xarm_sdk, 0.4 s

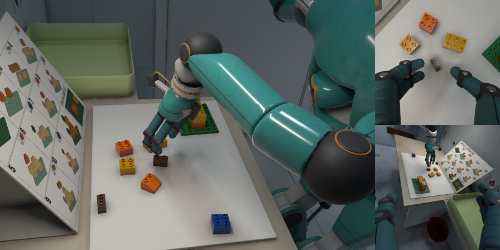R 291 -392 303, 57 73 -38, 81 -40 42, 126, tips 0 -75 146, 12 74 147, -12 74 147. L 539 18 81, 19 -24 -95, -79 -61 0, 42, tips 0 30 145, 12 -29 147, -12 -29 147. Base. Camera 695 657 586, -25 -78 -58, -96 26 6
right.set_servo_cartesian([290.8, -392.4, 302.5, 132.2, -55.1, 105.6])
right.set_gripper_position(850)
right.move_thumb(0.0, -74.9, 145.6)
right.move_index(11.5, 73.6, 146.7)
right.move_middle(-11.5, 73.6, 146.7)
left.set_servo_cartesian([538.8, 17.9, 81.0, -180.0, -18.0, -52.3])
left.set_gripper_position(284)
left.move_thumb(0.0, 30.0, 145.5)
left.move_index(11.5, -29.2, 146.6)
left.move_middle(-11.5, -29.3, 146.6)
base.move(0.0, 0.0, 0.0)

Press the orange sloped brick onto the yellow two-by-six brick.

left.set_servo_cartesian([574.5, 72.5, 61.6, -179.9, -17.6, -42.5])
left.set_gripper_position(287)
left.move_thumb(0.0, 30.8, 145.4)
left.move_index(11.5, -29.4, 146.6)
left.move_middle(-11.5, -29.4, 146.6)
